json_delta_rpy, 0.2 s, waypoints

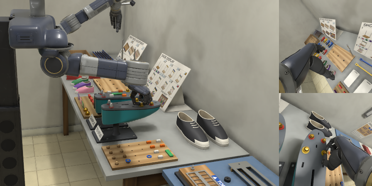R 496 -48 154, 6 0 -100, 94 -33 5, 5, tips 16 33 106, 19 60 108, 7 45 63, -10 42 56, -22 42 51. L 538 559 429, 0 0 -100, -34 -94 0, 96, tips 15 12 123, 21 -106 124, 4 -106 125, -13 -107 122, -28 -104 102. Base. Camera -42 -1451 753, 33 88 -33, 94 -33 6

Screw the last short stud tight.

{"right": {"position": {"x": -0.1, "y": 0.2, "z": -1.4}, "rotation": {"roll": -0.8, "pitch": 0.3, "yaw": -25.0}, "grip": 0.00, "thumb": {"thumb_x": 2.0, "thumb_y": 9.4, "thumb_z": -4.7}, "index": {"index_x": 0.8, "index_y": -8.3, "index_z": -4.7}, "middle": {"middle_x": 0.0, "middle_y": -0.3, "middle_z": -0.2}, "ring": {"ring_x": -0.5, "ring_y": -0.5, "ring_z": 0.7}, "little": {"little_x": 0.5, "little_y": -0.4, "little_z": 0.2}}, "left": {"position": {"x": 0.9, "y": 0.5, "z": -0.9}, "rotation": {"roll": -0.1, "pitch": 0.0, "yaw": -0.1}}, "base": {"forward": 0.1, "left": 0.0, "turn_left": 0.0}}
